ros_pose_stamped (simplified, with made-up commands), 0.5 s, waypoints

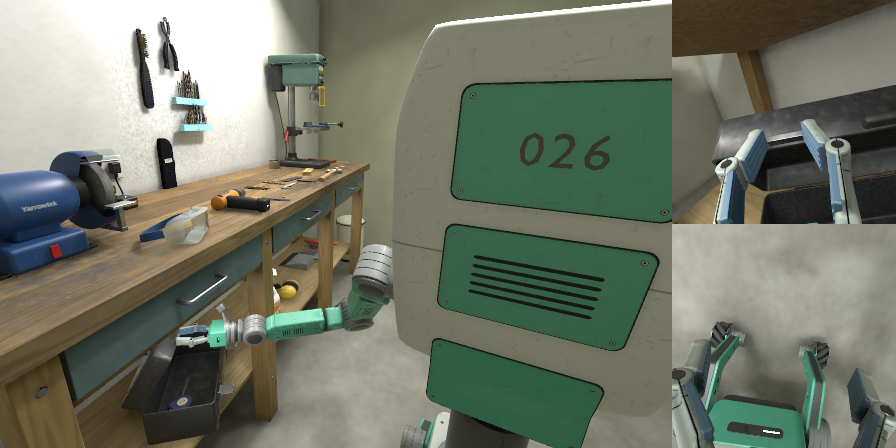R 401 -8 199, 0 0 -100, 0 -100 0, 116. L -109 857 316, -64 76 5, 77 64 0, 36. Base. Camera -657 78 958, 86 42 -31, 44 -90 3
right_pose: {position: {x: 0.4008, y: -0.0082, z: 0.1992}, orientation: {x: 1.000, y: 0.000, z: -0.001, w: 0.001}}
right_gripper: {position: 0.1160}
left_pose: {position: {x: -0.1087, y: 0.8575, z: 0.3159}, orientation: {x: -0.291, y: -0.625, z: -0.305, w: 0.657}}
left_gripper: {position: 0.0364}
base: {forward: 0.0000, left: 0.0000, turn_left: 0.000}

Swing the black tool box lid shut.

right_pose: {position: {x: 0.4007, y: -0.0080, z: 0.1992}, orientation: {x: 1.000, y: 0.000, z: -0.001, w: 0.000}}
left_pose: {position: {x: -0.0672, y: 0.8086, z: 0.2592}, orientation: {x: -0.300, y: -0.646, z: -0.296, w: 0.637}}
left_gripper: {position: 0.0247}
